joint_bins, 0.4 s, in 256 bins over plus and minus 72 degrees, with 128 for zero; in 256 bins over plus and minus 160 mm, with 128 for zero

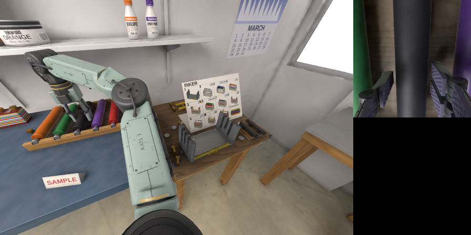R joints 3 114 -94 59 -67 99 53, 779 296 1002, 0 0 -100, 7 -100 0, 49. Torso joints 616. Base. Head -15 39. Camera 238 -23 1356, 74 -21 -64, -27 -96 0

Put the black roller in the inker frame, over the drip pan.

128 128 128 128 128 128 128 1 128 128 128 128 128 128
